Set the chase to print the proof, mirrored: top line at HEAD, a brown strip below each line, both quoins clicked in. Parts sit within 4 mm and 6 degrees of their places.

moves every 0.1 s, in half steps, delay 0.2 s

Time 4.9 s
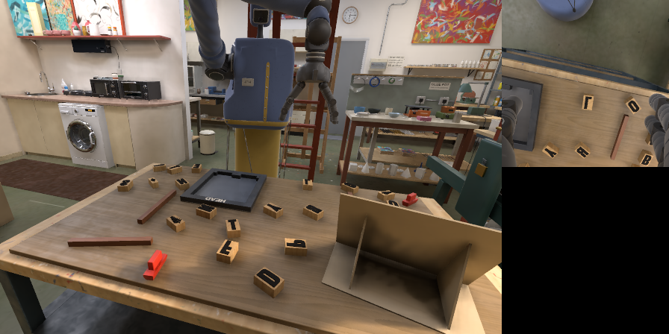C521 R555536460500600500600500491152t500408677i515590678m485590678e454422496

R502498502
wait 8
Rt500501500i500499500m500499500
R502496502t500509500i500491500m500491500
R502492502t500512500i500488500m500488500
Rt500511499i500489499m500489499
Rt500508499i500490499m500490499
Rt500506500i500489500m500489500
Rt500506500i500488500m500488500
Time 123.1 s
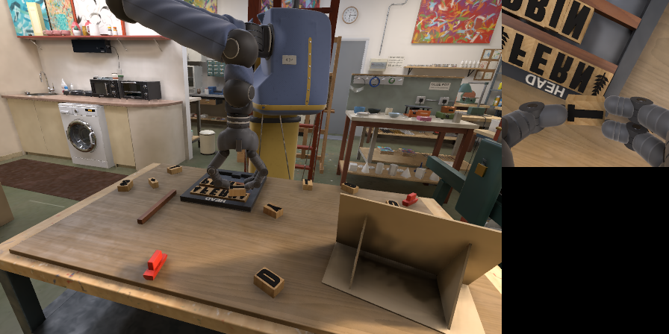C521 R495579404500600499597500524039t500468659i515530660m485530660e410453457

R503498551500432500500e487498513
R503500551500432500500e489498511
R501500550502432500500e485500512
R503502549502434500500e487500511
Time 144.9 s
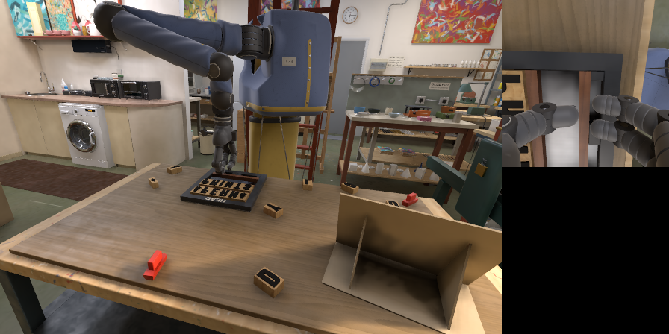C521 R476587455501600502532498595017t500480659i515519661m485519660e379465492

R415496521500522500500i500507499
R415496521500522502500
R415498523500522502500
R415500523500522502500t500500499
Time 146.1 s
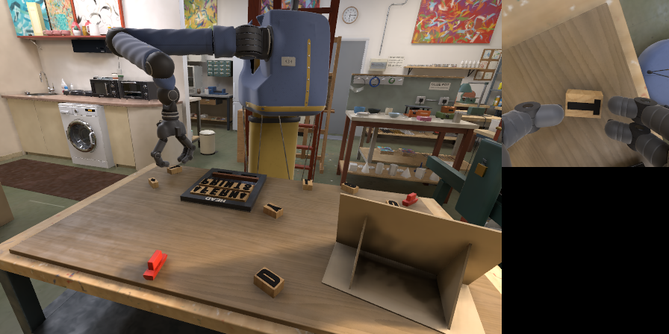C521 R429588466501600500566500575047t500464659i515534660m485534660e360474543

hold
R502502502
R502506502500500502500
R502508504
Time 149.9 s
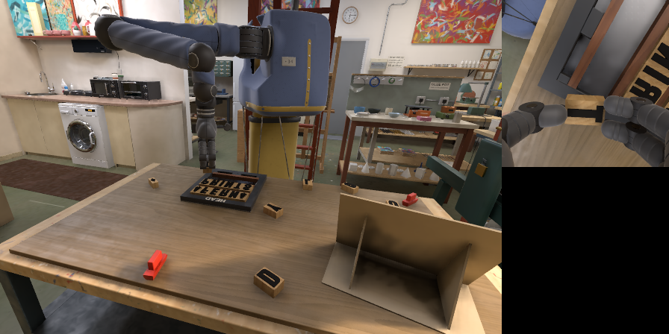C521 R467582449500600500505500400039t500468659i515530660m485530661e376470497

R521500494500534500500
R512500499500518500500
hold
hold
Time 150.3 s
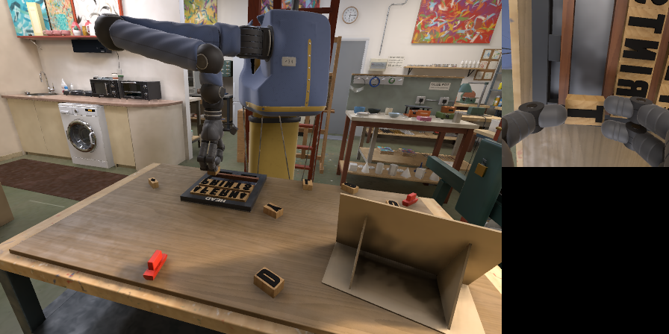C521 R472583447500600500476500403039t500468659i515530660m485530661e379471492

hold
R502502502498500498500
R500508504496502498500
R500512504
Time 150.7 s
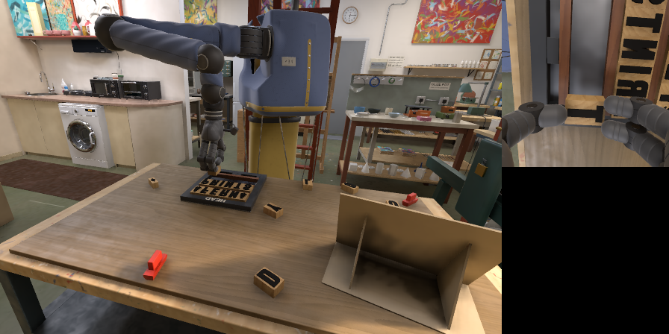C521 R472583447500600500476500403039t500468659i515530660m485530661e378471493

R500516504498500500500
R500520504
R498518504498500500500
R498512504
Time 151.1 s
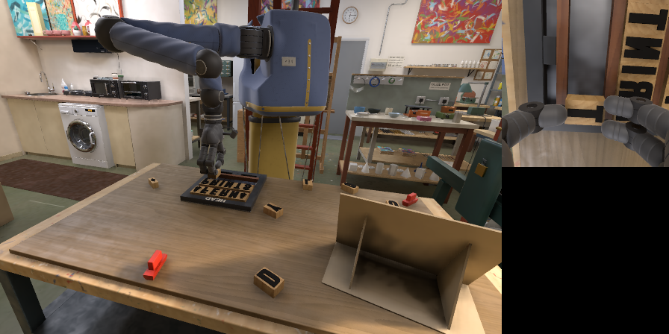C521 R472587447501600498475498403039t500468659i515530660m485530661e378472493

R497506506t500509496i500493498m500492497
R498502504t500503499i500498499m500497499
Rt500499500i500501500m500501500
Rt500498500i500502500m500502500
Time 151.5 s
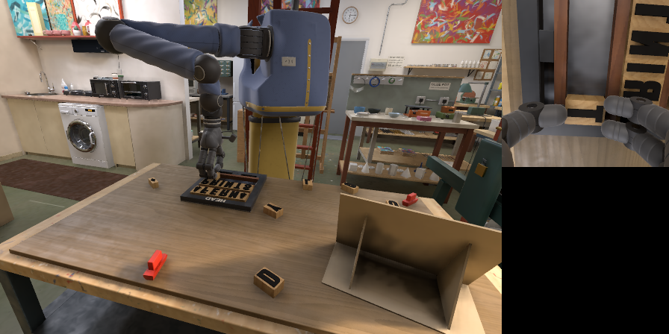C521 R471590448501600497475498403039t500468659i515530660m485530661e378473494

Rt500497500i500503500m500503500
Rt500498500
hold
hold
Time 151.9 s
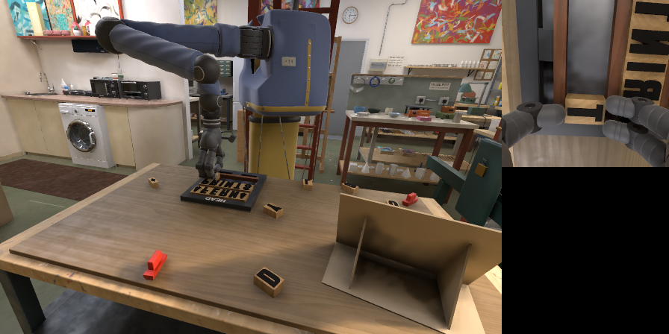C521 R471590448501600497475498403044t500466659i515532660m485532661e377473494

hold
hold
Rt500501500
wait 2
R504488502
R512478501500498502500
R540474498502492502500
R573476496506486503500t500498500i500501500m500502500
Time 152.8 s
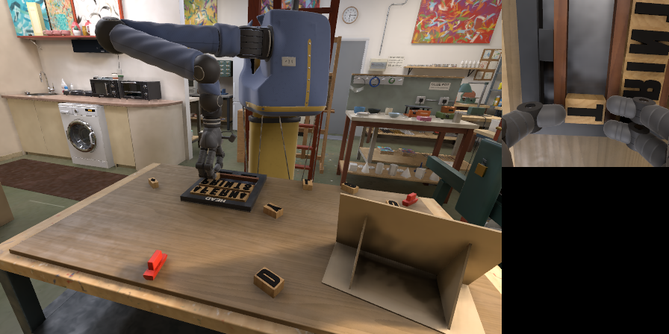C521 R471588448501600497475498403044t500467659i515533660m485533661e378473493

R597482492504480502500e562494410
R612490490502476500500i500501500
R615492492500476500500
R615494494500478500500
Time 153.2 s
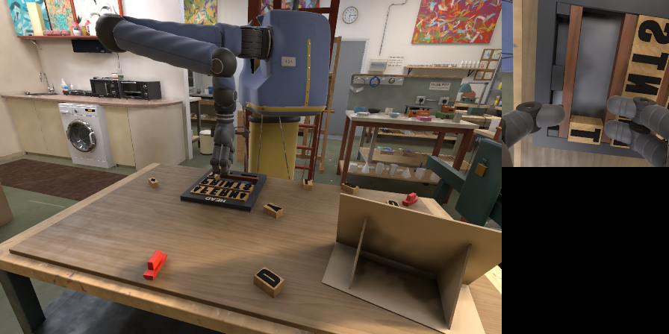C521 R488585446500600499487499401046t500465659i515533660m485534661e392472474

R615496494500476500500e591506415
R615498492500476500500e595500419
R613498492500478498500e598494428
R611498494500478498500e602476432
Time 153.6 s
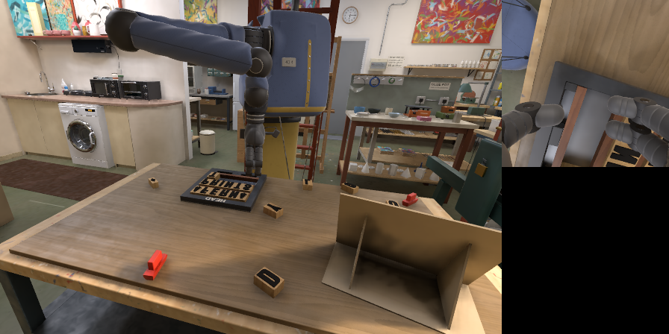C521 R513584443499600500506500400047t500465659i515534660m485534661e414473453

R609496491498476498500e603474438
R607498493500476500500e604480445
R607498493500478500500e608466449
R609500491498478498500e607476459
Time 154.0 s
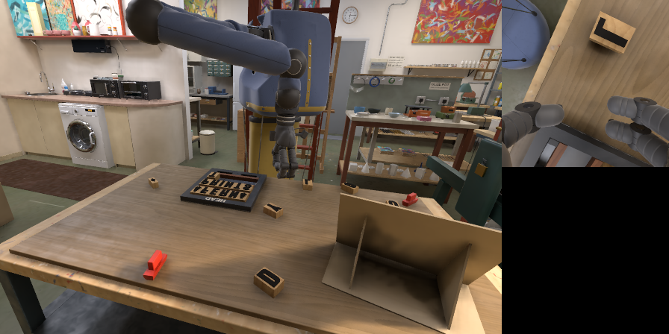C521 R538584441500600500523500403047t500465659i515534660m485534661e439467438

R611500492498478498500e602496464
R611500494500478500500e602508470
R614498490500476498500e605500475
R613504494500476498500
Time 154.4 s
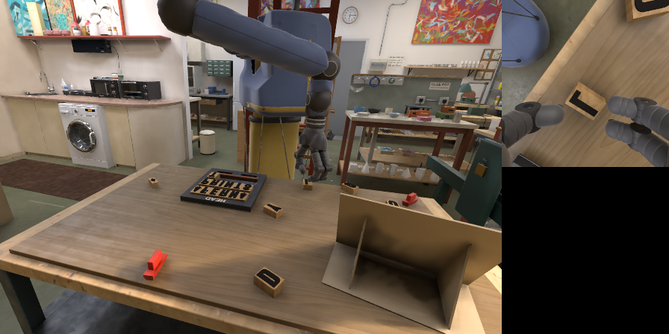C521 R562584439499600500539500408047t500465659i515534660m485534661e465464429

R608500491498478498500
R593510496498480500500
R565508497498488500500
R534508500498494498500
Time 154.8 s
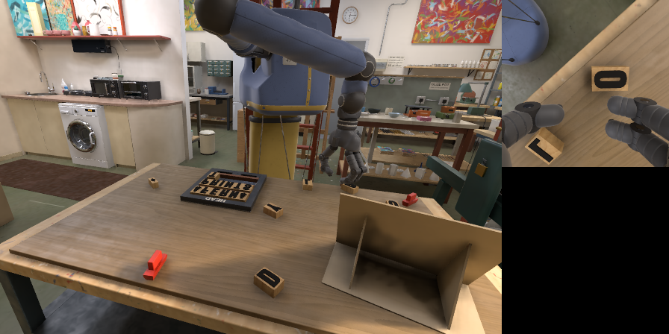C521 R586586436499600500555501416047t500465659i515534660m485534661e488465425

R512506501
R504500502
R502498502500500500500
hold
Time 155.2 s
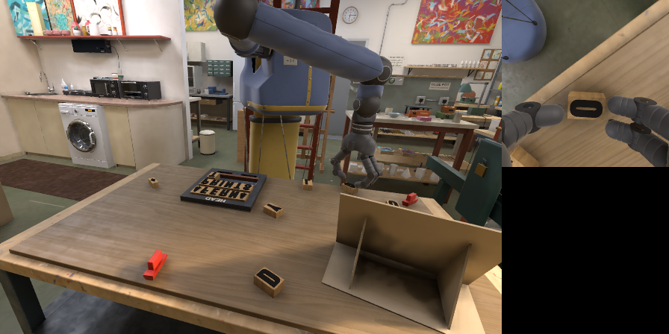C521 R593588436500600500559500419047t500465659i515534660m485534661e492467425

hold
R502494502500492500500e502484500
R502492504500484500500e512460501
R502490504500466500500e514458501
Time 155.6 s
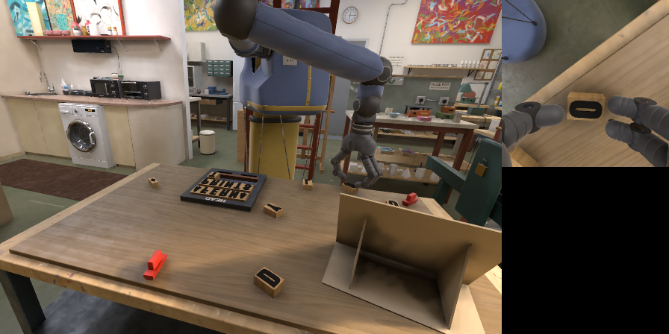C521 R593588436500600500560500420047t500465659i515534660m485534661e492465425

R500488502500444500500e506466501
R502486500500432500500e502472500
R500494502500428500500e506480503
R502492502500426500500
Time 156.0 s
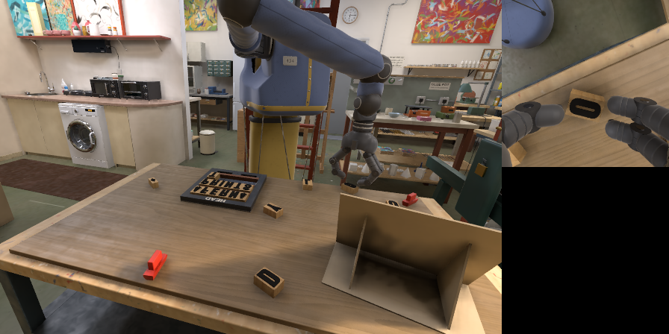C521 R593586436500600500582500443047t500465659i515534660m485534661e495457425

R500488502500426500500
R502490504500428500500
R502496504500428500500e504494500
R502496502500428500500
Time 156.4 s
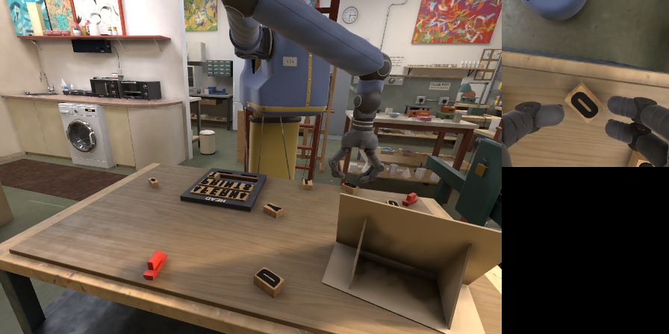C521 R593585436500600500600500496047t500465659i515534660m485534661e496452425

R502498500500428500500
R502498502500426500500
R502496502500426500500
R502498502500428500500e514476503
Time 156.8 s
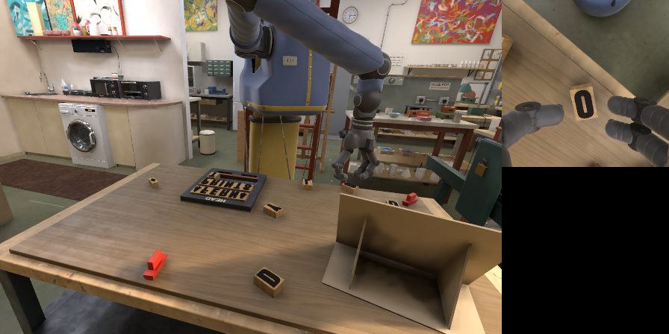C521 R593585436500600500587500550047t500465659i515534660m485534661e497449426

R500498502500428500500
R502496502500428500500
R502500504500428500500
R502500502500426500500e514482503
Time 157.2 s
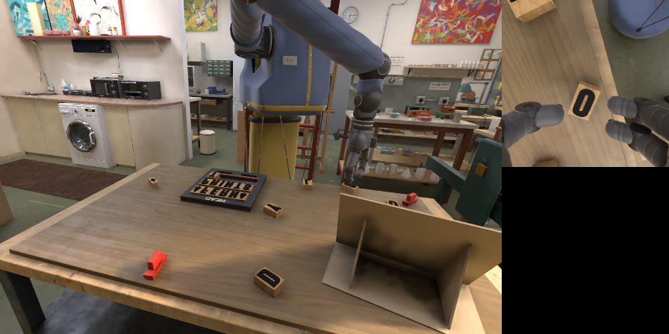C521 R593585436500600500547500588047t500465659i515534660m485534661e500444426

R500502502500426500500
R502504502500428500500e514482503
R502506502500428500500
R504504502500434500500
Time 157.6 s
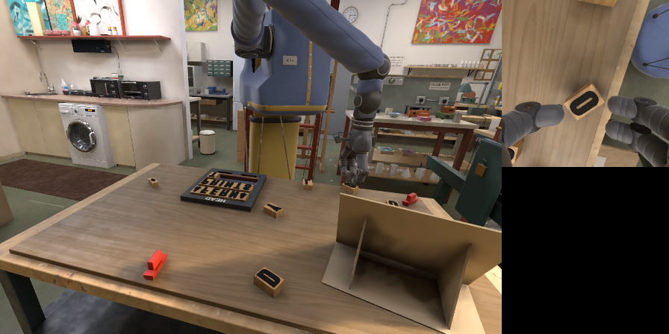C521 R593585436500600500492500600047t500465659i515534660m485534661e503439427

R500504502500442500500e514488503
R502504502498458500500
R500506502498476500500
R502504502500490500500
